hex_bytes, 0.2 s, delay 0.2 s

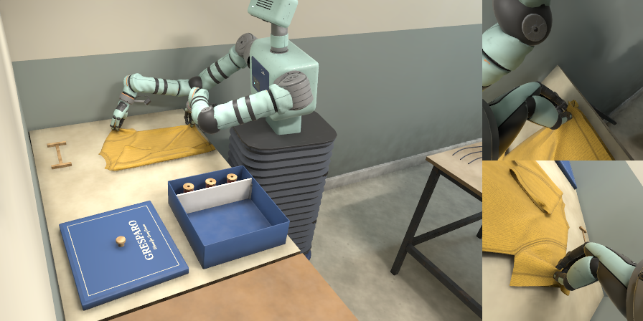R -452 899 1555, -22 97 8, -35 0 -94, 0, tips 14 36 102, 18 47 104, 3 48 105. L -149 901 1632, 0 100 0, 50 -1 -87, 0, tips 13 -35 103, 16 -48 105, 3 -47 105. Base. Camera 923, 5 55 83, 100 -8 0

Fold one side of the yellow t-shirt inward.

81B83678E7DF7EB7B8FFF8008008008008008008008008007F08087A981F7EC7E4FF2800800800800800800800800800800800800
